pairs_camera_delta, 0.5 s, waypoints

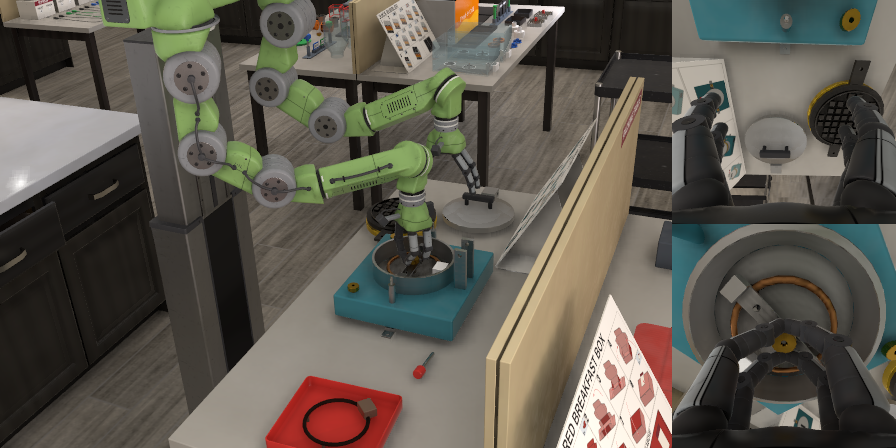R 183 80 1888, 7 88 47, -41 -41 82, 0, tips 19 -4 145, 18 5 145, -18 4 145, -18 -2 144. L 279 -104 2023, 7 88 48, -89 -16 42, 126, tips 18 74 146, 18 -74 147, -18 -74 146, -18 74 146. Base. Camera 1092, -7 -88 -48

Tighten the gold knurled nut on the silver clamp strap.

R: position x=-1 y=-2 z=-1 rotation rx=+4.7 ry=+60.1 rz=+32.8 grip=+1 thumb thumb_x=-1 thumb_y=+33 thumb_z=-26 index index_x=+0 index_y=-46 index_z=-42 middle middle_x=+0 middle_y=-45 middle_z=-40 ring ring_x=+0 ring_y=+42 ring_z=-39 | L: position x=+0 y=+0 z=+0 thumb thumb_x=+0 thumb_y=-1 thumb_z=+0 index index_x=+0 index_y=+0 index_z=+0 middle middle_x=+0 middle_y=+0 middle_z=+0 ring ring_x=+0 ring_y=+0 ring_z=+0 | base forward=+0 left=+0 turn_left=+0.0
